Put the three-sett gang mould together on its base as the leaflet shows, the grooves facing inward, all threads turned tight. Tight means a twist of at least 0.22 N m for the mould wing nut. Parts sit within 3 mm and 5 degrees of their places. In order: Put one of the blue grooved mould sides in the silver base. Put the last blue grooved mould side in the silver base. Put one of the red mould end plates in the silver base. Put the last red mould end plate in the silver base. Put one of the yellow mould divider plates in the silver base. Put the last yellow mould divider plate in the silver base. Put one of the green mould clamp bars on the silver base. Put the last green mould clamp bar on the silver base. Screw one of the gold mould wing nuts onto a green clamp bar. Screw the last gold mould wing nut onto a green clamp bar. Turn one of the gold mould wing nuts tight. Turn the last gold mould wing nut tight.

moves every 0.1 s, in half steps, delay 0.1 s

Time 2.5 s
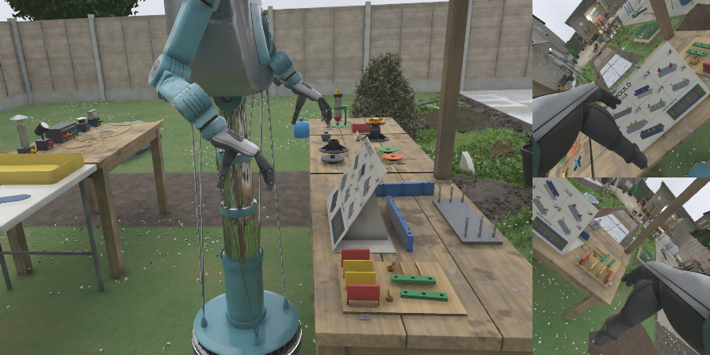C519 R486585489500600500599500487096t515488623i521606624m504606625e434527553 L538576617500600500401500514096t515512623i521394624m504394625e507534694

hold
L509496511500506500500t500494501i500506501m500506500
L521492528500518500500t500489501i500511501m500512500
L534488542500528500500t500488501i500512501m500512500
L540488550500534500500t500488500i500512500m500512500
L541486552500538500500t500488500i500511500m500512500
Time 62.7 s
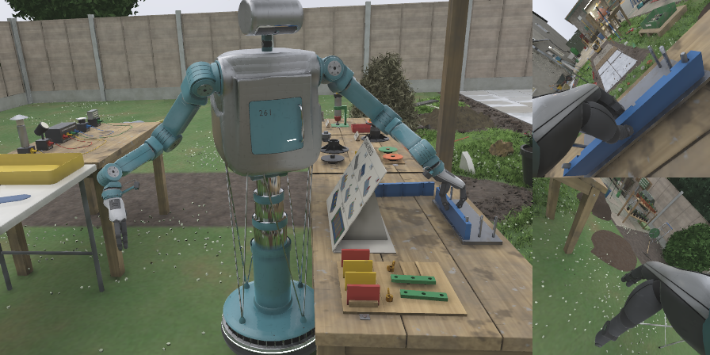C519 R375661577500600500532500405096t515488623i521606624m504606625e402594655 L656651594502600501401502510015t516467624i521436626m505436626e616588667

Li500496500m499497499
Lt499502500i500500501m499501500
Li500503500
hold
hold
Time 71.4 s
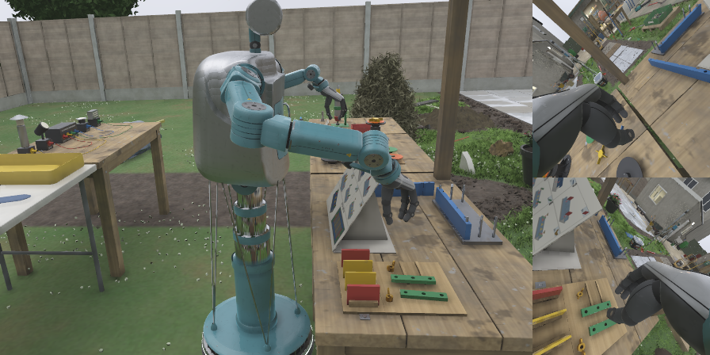C519 R583614498500600500584500554030t515524625i521569625m504569625e492551493 L573596735500600500401500514024t515473624i521434625m504434625e485566753

B505480584
B504481583
B504482582
B505482581
B505482579
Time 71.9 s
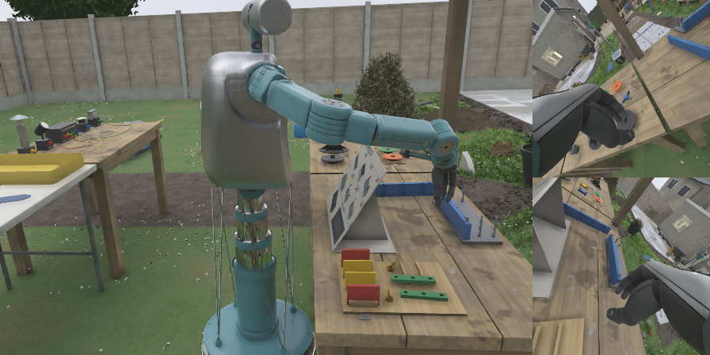C519 R621614527499600500563500578030t515524625i521569625m504569625e536551493 L536596748500600500402500482024t515473624i521434625m504434625e446566738

B504482576
B504483574
B504484572
B504484569
B503485565
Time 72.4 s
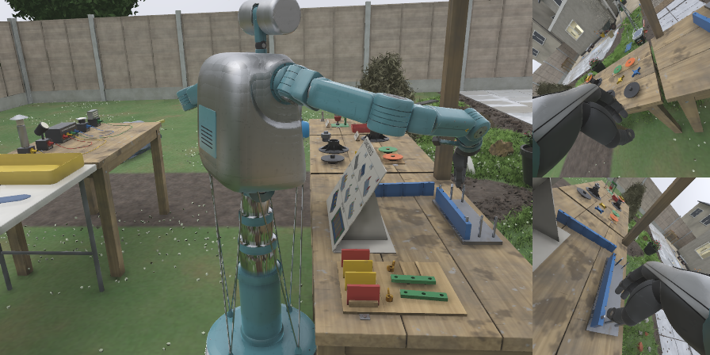C519 R645614562499600500538500592030t515524625i521569625m504569625e574551505 L501596749500600500411500455024t515473624i521434625m504434625e418566713

B503486562
B503487558
B503487554
B503488550
B502490546
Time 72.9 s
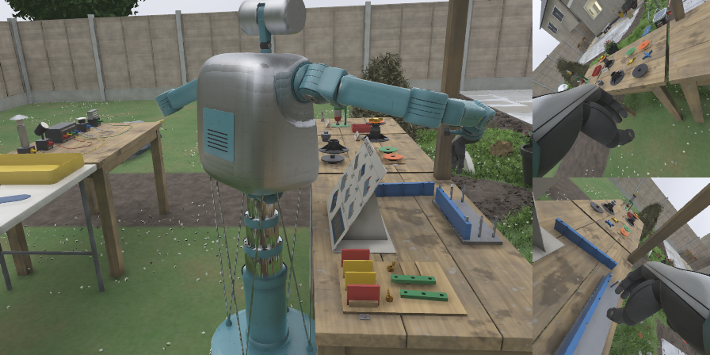C519 R657614593499600500516500599030t515524625i521569625m504569625e601551522 L474596743499600500423500436024t515473624i521434625m504434625e401566689

B502491541
B502492537
B501492532
B501494527
B501495521
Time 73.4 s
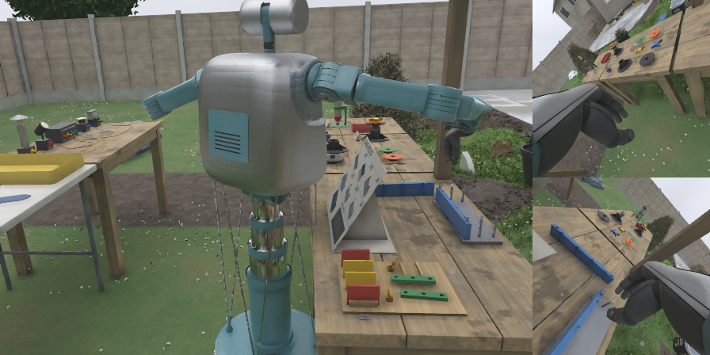C519 R661614614499600500502500600030t515524625i521569625m504569625e616551537 L458596736499600500433500425024t515473624i521434625m504434625e393566670

B501496516
B500497512
B500499507
hold
hold
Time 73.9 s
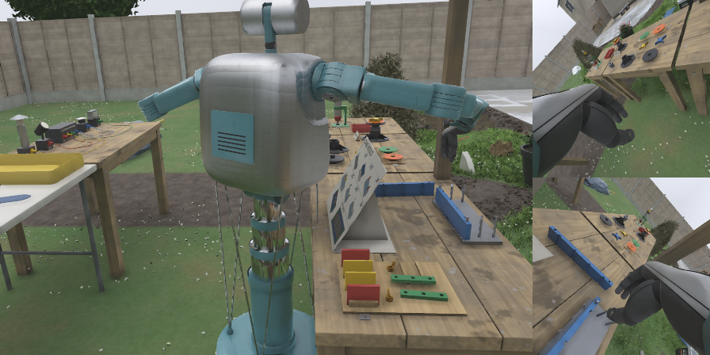C519 R661614621500600500497500600030t515524625i521569625m504569625e621551543 L453596733499600500437500422024t515473624i521434625m504434625e390566663

hold
hold
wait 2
E499500
E488499
E465495
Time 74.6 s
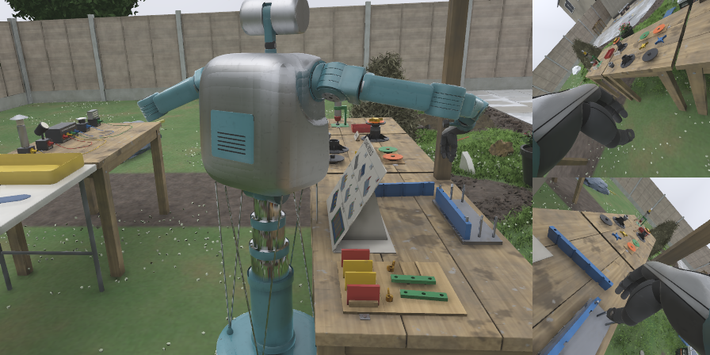C519 R661614621500600500497500600030t515524625i521569625m504569625e621551543 L453596733499600500437499422024t515473624i521434625m504434625e390566664

E434491
E403486
E377483
E358480
E346478
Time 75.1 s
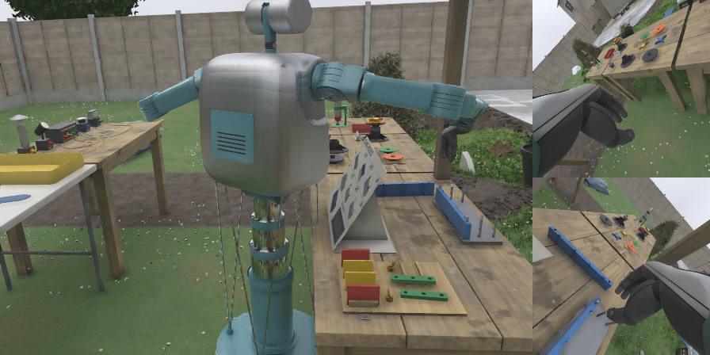C519 R661614621500600500497500600030t515524625i521569625m504569625e621551543 L453596733499600500437499422024t515473624i521434625m504434625e390566664

E343478
E350479
E366481
E389484
E419489
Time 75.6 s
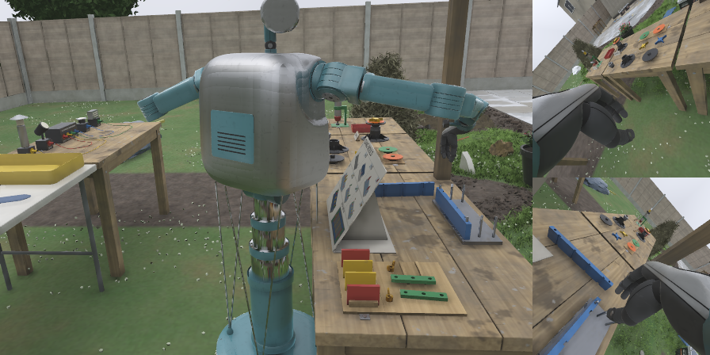C519 R661614621500600500497500600030t515524625i521569625m504569625e621551543 L453596733499600500437499422024t515473624i521434625m504434625e390566664

E453493
hold
hold
hold
hold
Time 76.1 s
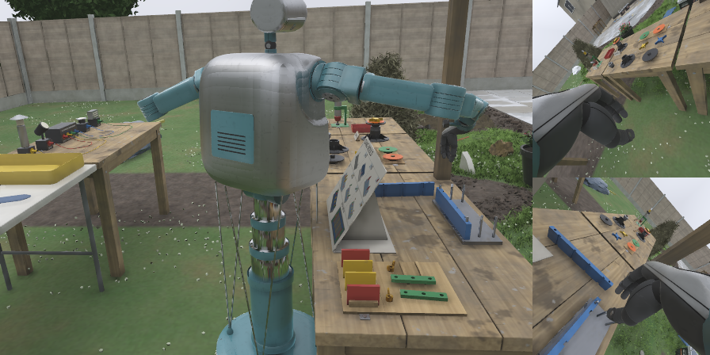C519 R661614621500600500497500600030t515524625i521569625m504569625e621551543 L453596733499600500437499422024t515473624i521434625m504434625e390566664

hold
hold
R485506516
R468514535
R449524552500502500500
R437528564
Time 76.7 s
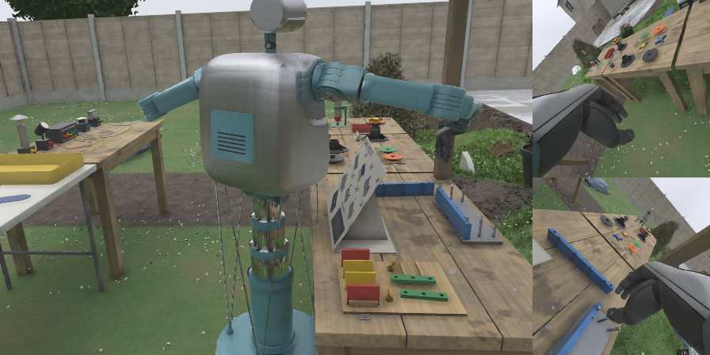C519 R657616625500600500498500600030t515524625i521569625m504569625e621551544 L453596733499600500437499422024t515473624i521434625m504434625e390566664

R428530573500504500500
R426532578
R424534579500504500500
R426538578
R429546575502504499500e503532558
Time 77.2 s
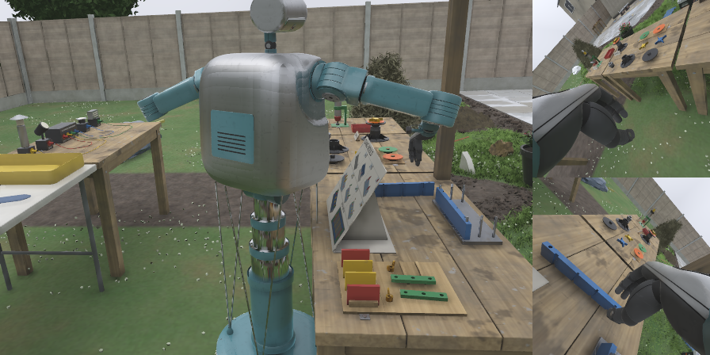C519 R637624645500600499501501600030t515524625i521569625m504569625e623558552 L453596733499600500437499422024t515473624i521434625m504434625e390566664

R434554568
R449562552
R466566536500502500500
R484558518
R495544504
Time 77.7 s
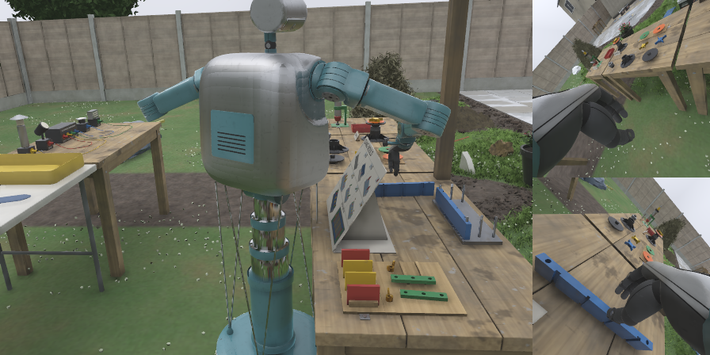C519 R624640659500600500503500600030t515524625i521569625m504569625e621568566 L453596733499600500437499422024t515473624i521434625m504434625e390566664

R500524500
hold
hold
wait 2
R501522497
R501542497
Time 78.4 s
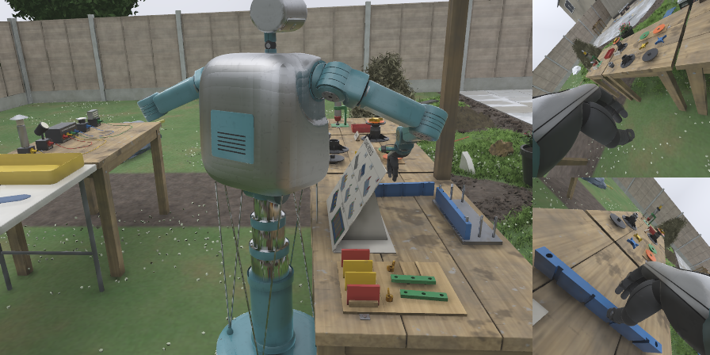C519 R624644659500600500503500600030t515524625i521569625m504569625e620571568 L453596733499600500437499422024t515473624i521434625m504434625e390566664

R499550498
R500544500
R500528500
hold
hold
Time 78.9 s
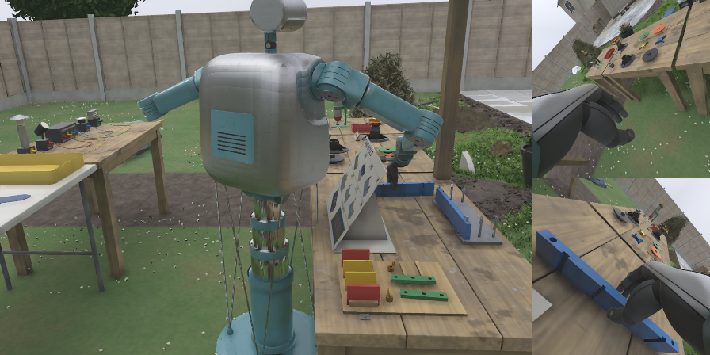C519 R624654659500600500503500600030t515524625i521569625m504569625e618575570 L453596733499600500437499422024t515473624i521434625m504434625e390566664

hold
Rt500506500i500495500m500495500
hold
Rt500506500i500495500m500495500
Rt500505500i500495500m500495500
Rt500504500i500495500m500495500
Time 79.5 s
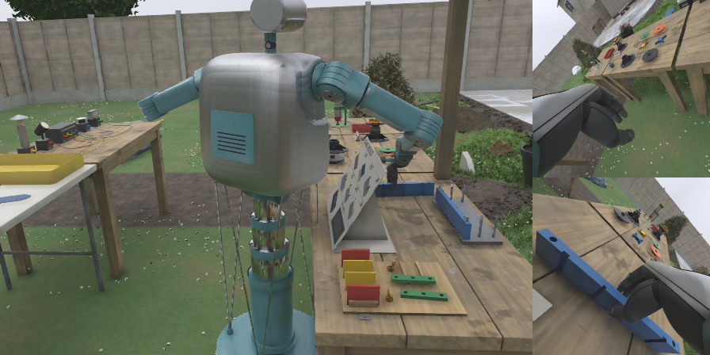C519 R624654659500600500503500600020t515530625i521564625m504564625e618575570 L453596733499600500437499422024t515473624i521434625m504434625e390566664

Rt500505500i500494500m500495500
Rt500500499i500494500m500499500
Rt501515495i499491497m500495498
Rt503530487i499482491m500490495
Rt505541478i499475486m501486492
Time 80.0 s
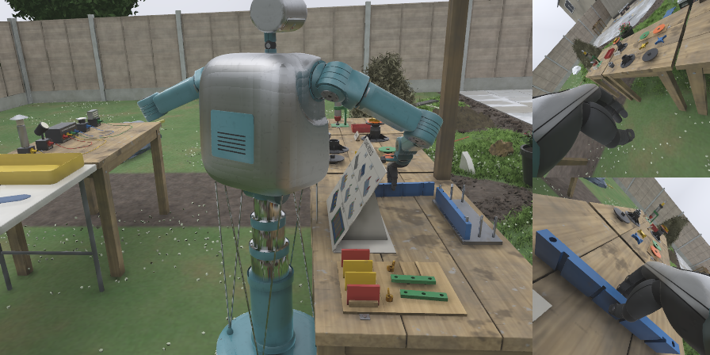C519 R624654659500600500503500600012t515532624i521559626m504560626e618575570 L453596733499600500437499422024t515473624i521434625m504434625e390566664

Rt505539479m501487493
Rt505539479
Ri500475488m500487494
hold
hold
R500500500
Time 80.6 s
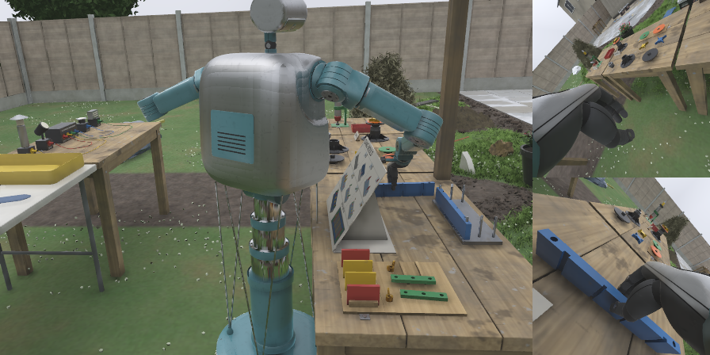C519 R624654659500600500503500600009t515535624i520559625m504559625e618575570 L453596733499600500437499422024t515473624i521434625m504434625e390566664

R500496500
R502478499500504500500
R504452500500510500500
R517424499500518500500
R533408496500526500500
R555412490500532500500
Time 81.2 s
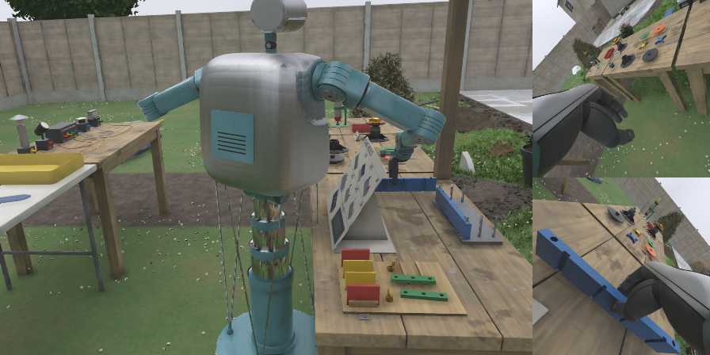C519 R625646658500600500510500600009t515535624i520559625m504560625e619572567 L453596733499600500437499422024t515473624i521434625m504434625e390566664

R576426487500536500500e515464484
R587446484500538500500e511472491
R590460485500538500500e507480497
R587472484500538500500e505488502
R588478481502538499500e505490506
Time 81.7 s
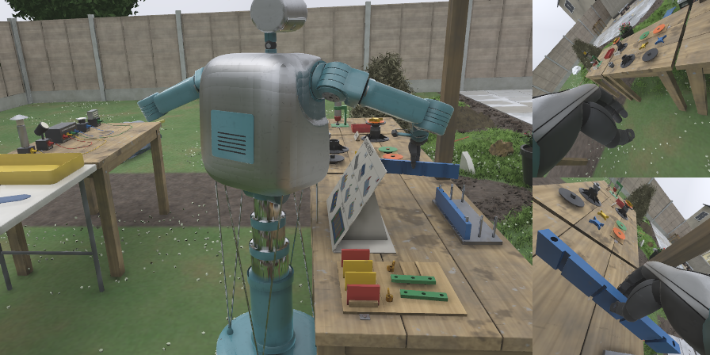C519 R645630655500600500541501591009t515535624i520559625m504560625e622565564 L453596733499600500437499422024t515473624i521434625m504434625e390566664

R586482476500538500500
R581480470499540498500
R572482460499540498500
R568480451499538498500
R558480440500538500500
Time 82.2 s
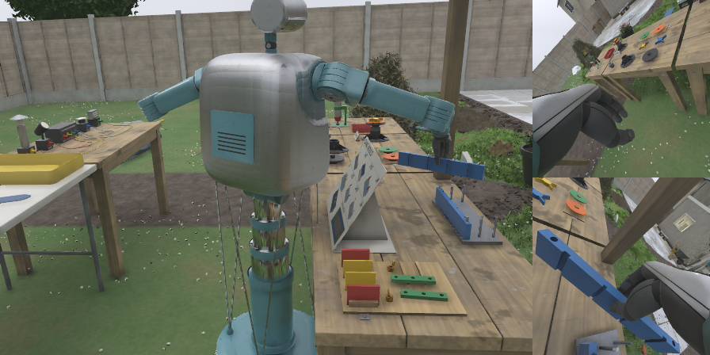C519 R666626648500600500570500571009t515535624i520559625m504560625e623563564 L453596733499600500437499422024t515473624i521434625m504434625e390566664

R548480432502538499500
R535482422500538500500
R523480417499538498500
R512480411499538498500
R504482408500538500500t505537480i499474487m500485493
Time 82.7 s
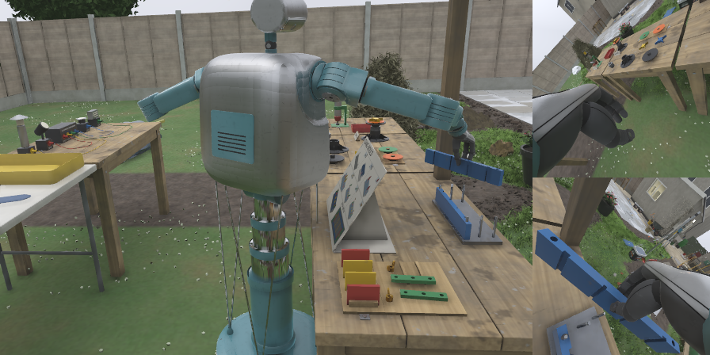C519 R678622630500600500591500542009t515535624i520559625m504560625e623560555 L453596733499600500437499422024t515473624i521434625m504434625e390566664

R500484403500538500500
R496486401500538500500
R494496397498538501500
R494508401498536501500
R495528421498530501500
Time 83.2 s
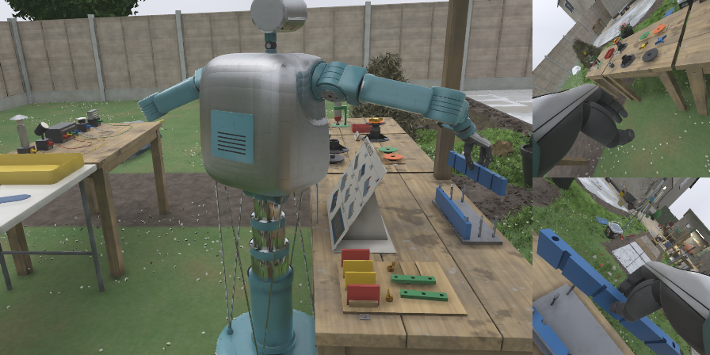C519 R679620604500600500600500509009t515535624i521559625m503559625e619552539 L453596733499600500437499422024t515473624i521434625m504434625e390566664

R496544449500522500500
R498546477500514500500
R500536491
R500518500
hold
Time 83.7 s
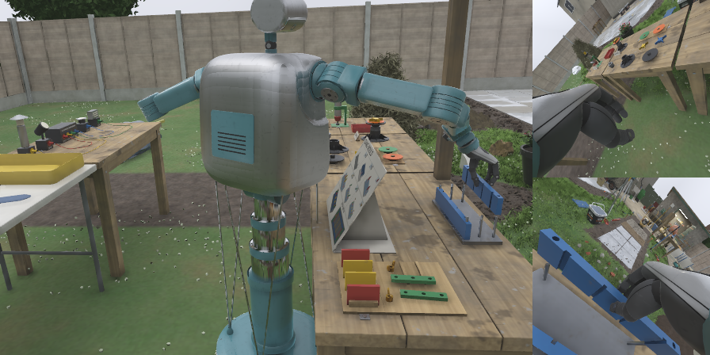C519 R678630592500600500600500491009t515535624i521559625m503559625e618553536 L453596733499600500437499422024t515473624i521434625m504434625e390566664

hold
hold
hold
hold
hold
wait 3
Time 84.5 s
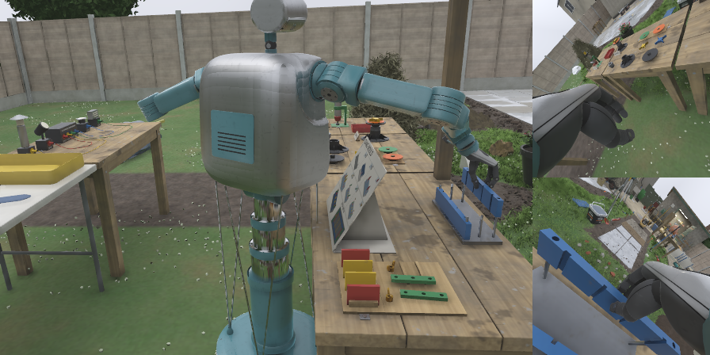C519 R678631592500600500600500491009t515535624i521559625m503559625e618553537 L453596733499600500437499422024t515473624i521434625m504434625e390566664

R498494501
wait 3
R498498501499498498500
R498502501501496497500
R498504501
R500502500499500498500
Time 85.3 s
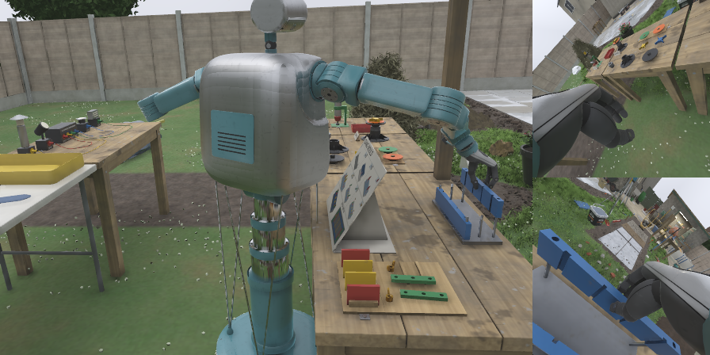C519 R678632592501600500600499493009t515535624i521559625m503559625e618553536 L453596733499600500437499422024t515473624i521434625m504434625e390566664

R500502500
R498504501
R498506501
R498508501
Rt504537481i498473487m502485492
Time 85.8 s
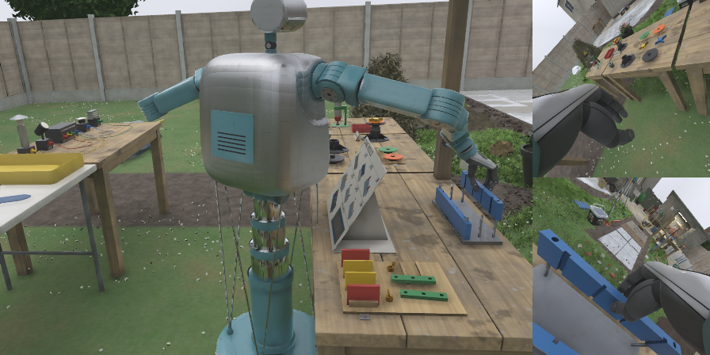C519 R678634592501600500600499493009t515535624i521559625m503559625e618555537 L453596733499600500437499422024t515473624i521434625m504434625e390566664

hold
hold
R500516500e503502507
R500538500
R498552501
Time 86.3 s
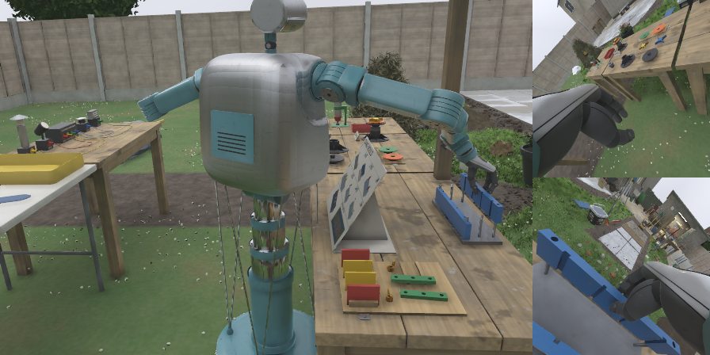C519 R678638592502600500600498493009t515534624i522559625m503559625e618555538 L453596733499600500437499422024t515473624i521434625m504434625e390566664

R497554499
R499546498
R500534500
R498516501
hold
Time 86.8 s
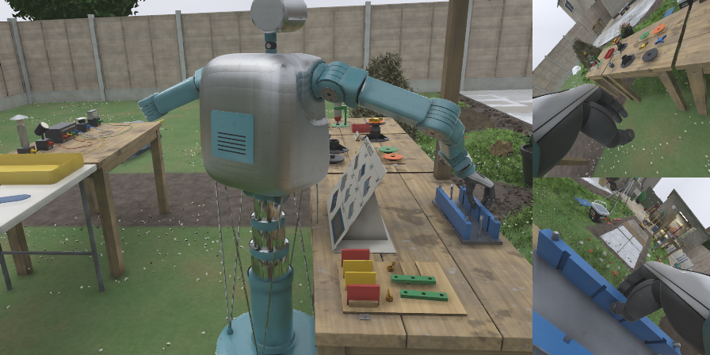C519 R678651592501600500600499493009t515534624i522559625m503559625e618563543 L453596733499600500437499422024t515473624i521434625m504434625e390566664

R498496501
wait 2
R500500500t501520492i499486494m501492496
Rt500499500i500499500m500499500
Ri500501500m500501500
Rt500499500i500502500m500502500
Rt500499500i500502500m500502500
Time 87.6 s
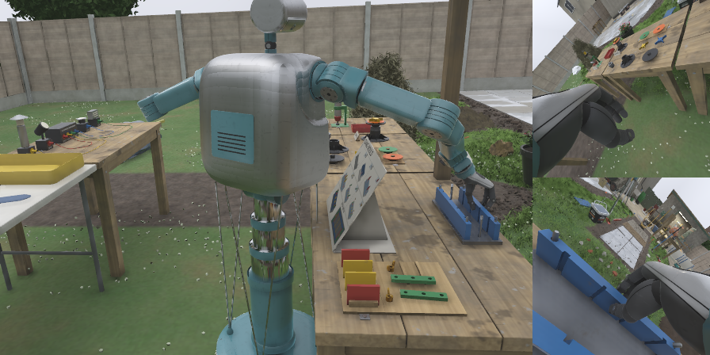C519 R678651592502600500600498493013t515532624i522560626m503560625e618563543 L453596733499600500437499422024t515473624i521434625m504434625e390566664

Rt500498500i500502500m500503500
Rt500495500i500505500m500506500
Rt500496500m501504500
hold
hold
hold
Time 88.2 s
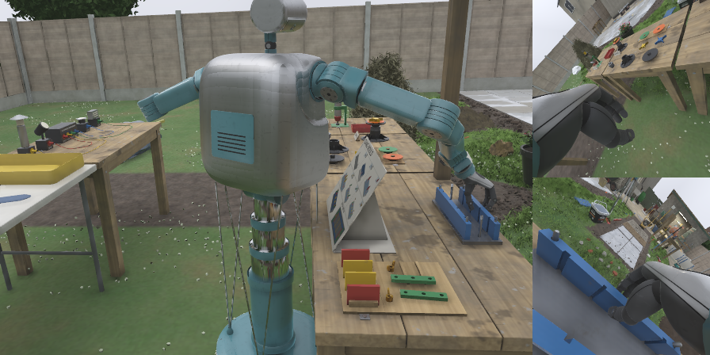C519 R678651592502600500600498493024t515527624i522566626m504566625e618563543 L453596733499600500437499422024t515473624i521434625m504434625e390566664

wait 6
Re494512496
Re488522492
R500502500e485526491
Re483526492
Re483528492
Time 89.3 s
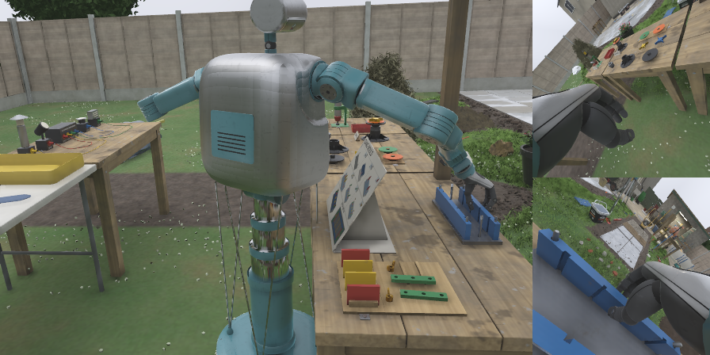C519 R678651592501600500600499493024t515527624i522566626m504566625e616567542 L453596733499600500437499422024t515473624i521434625m504434625e390566664

Re481528493
Re480532494
Re479534497
Re475536498
Re474538501
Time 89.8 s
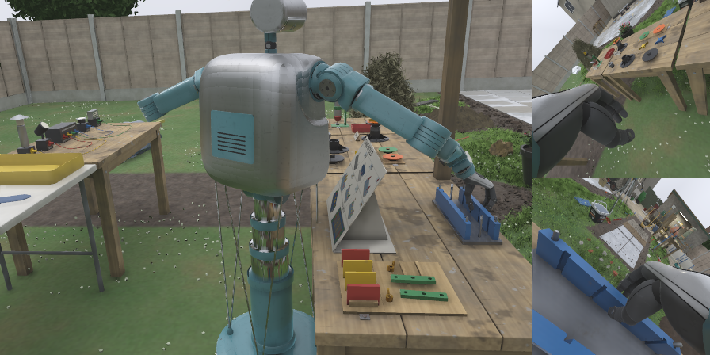C519 R678651592501600500600499493024t515527624i522566626m504566625e611575540 L453596733499600500437499422024t515473624i521434625m504434625e390566664

Re475536503
hold
R500500500
hold
hold
R500478500
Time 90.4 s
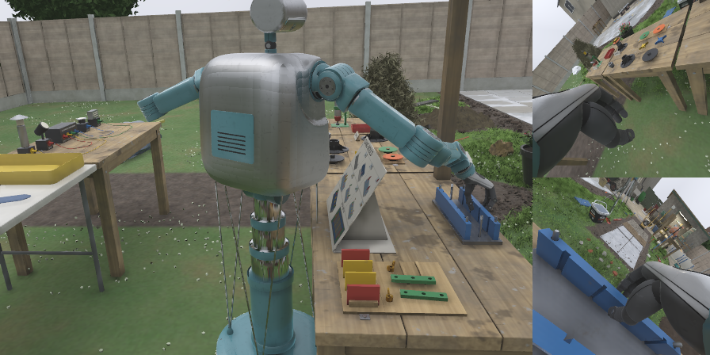C519 R678651592502600500600498493024t515527624i522566626m504566625e607581541 L453596733499600500437499422024t515473624i521434625m504434625e390566664

R499452498500498500500
R498426490500494500500
R493418481500490500500
R492436477500490500500
R490464474501492502500
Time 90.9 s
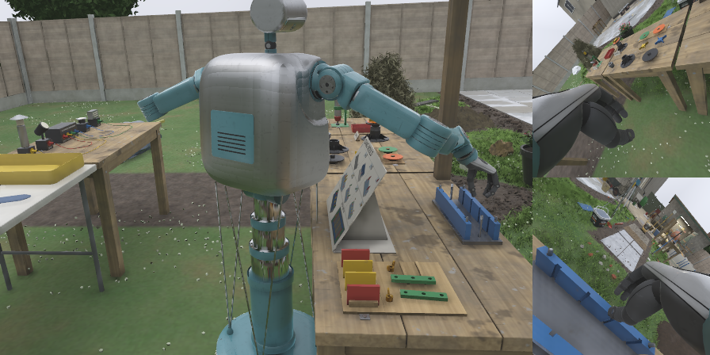C519 R677636589502600500600498498024t515527624i522566626m504566625e609572534 L453596733499600500437499422024t515473624i521434625m504434625e390566664

R490478474501492502500e506440469
R492480473500492500500e507432472
R492480468500494500500e511426480
R490480469500494500500e507426481
R488486479501492502500
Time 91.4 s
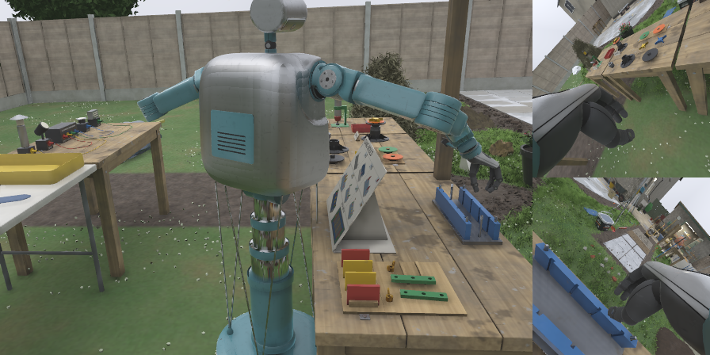C519 R675630582502600500600498504024t515527624i522566626m504566625e610555525 L453596733499600500437499422024t515473624i521434625m504434625e390566664

R488492479499492503500e489478481
R489494472498494501500e477504473
R492492468500494500500e464524466
R492492468500494500500e461534467
R490492469500494500500e460534470
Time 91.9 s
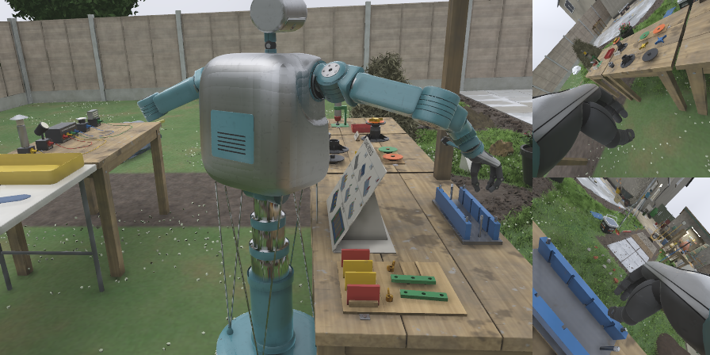C519 R672627575501600500599499511024t515527624i522566626m504566625e606551519 L453596733499600500437499422024t515473624i521434625m504434625e390566664

R489494472500494500500e464526475
R487494462500492500500e456528472
R478494433500484500500e426542459
R467494405500476500500e400552454
R463496390498472501500e394548461
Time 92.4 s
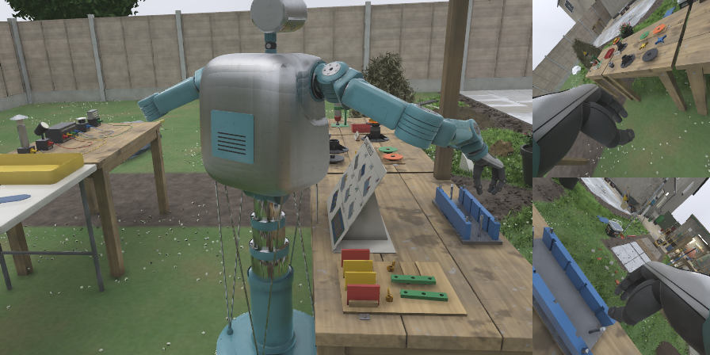C519 R668625562501600501598499521024t515527624i522566626m504566625e593560511 L453596733499600500437499422024t515473624i521434625m504434625e390566664

R461500390498470501500e404540474
R460502393498470501500e414538485
R454500396500470500500e422538494
R445500400500468500500e428538502
R435500407498466501500e435536508
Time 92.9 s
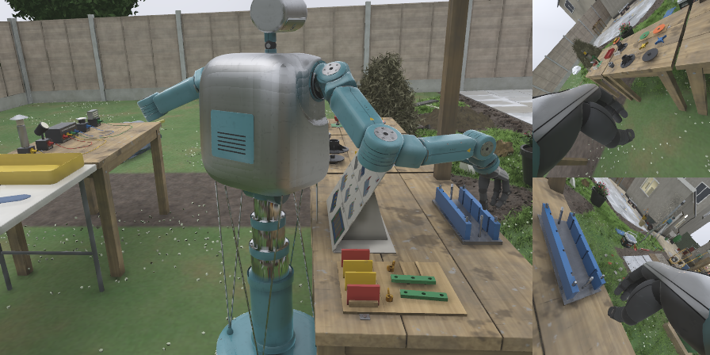C519 R657624534501600501589499545024t515527624i522566626m504566625e569571504 L453596733499600500437499422024t515473624i521434625m504434625e390566664

R424502416498466501500e438522504
R416502426498468501500e438510500
R404500439498468501500e436512505
R397500453498468501500e433510507
R392500470498466501500e432514514
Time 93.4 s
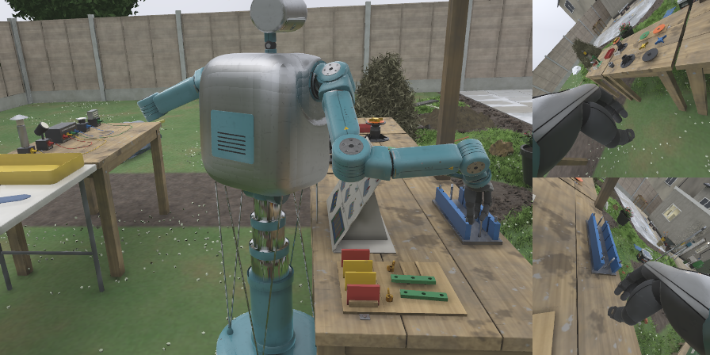C519 R635624514501600501572499569024t515527624i522566626m504566625e551577505 L453596733499600500437500422024t515473624i521434625m504434625e390566664

R389502483498466501500e429512517
R386502497499468503500e429518528
R386502506499470503500e428514531
R387502517499470503500
R387500523499470503500
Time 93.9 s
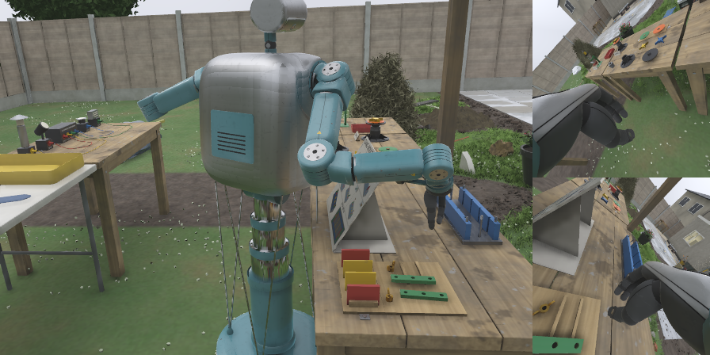C519 R605625511501600500550499587024t515527624i522566626m504566625e532581511 L453596733499600500437500422024t515473624i521434625m504434625e390566664

R388500525499470503500
R388502525501472502500e419464524
R388506525501472502500e415436517
R388512525501474502500e421420514
R392524523500476500500e433440526
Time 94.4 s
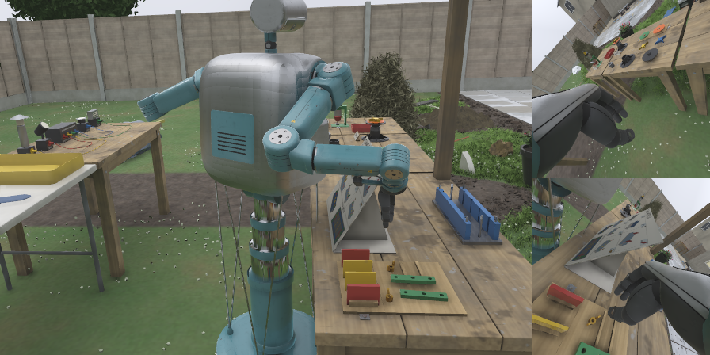C519 R575625517500600500526500596024t515527624i522566626m504566625e510573517 L453596733499600500437500422024t515473624i521434625m504434625e390566664

R404538520500478500500e447472538
R430552515501482502500e468494530
R456560509501486502500e491504513
R480556505e504504498
R493540503498496501500e509502491
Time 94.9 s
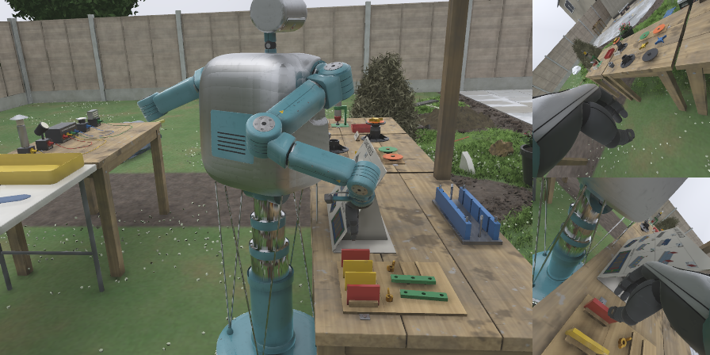C519 R556637522500600500511499599024t515527624i522566626m504566625e498565524 L453596733499600500437499422024t515473624i521434625m504434625e390566664

R498520501498498501500
hold
hold
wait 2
R502518499500498500500e506500493
R503538501e514504487
